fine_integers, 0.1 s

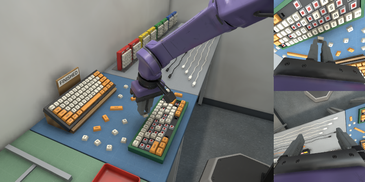R 353 -58 1146, 0 0 -100, 0 100 0, 94. L 460 425 891, 16 -8 -98, 49 87 1, 14. Camera 196 877 1320, 45 -69 -56, -84 -54 0
35332,-5828,114580,-4,-31414,-43,9400,46003,42512,89058,7433,28679,-571,1408

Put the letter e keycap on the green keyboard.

35342,-5844,114560,-25,-31418,-22,9400,43113,44290,88575,15672,25438,-1262,1109
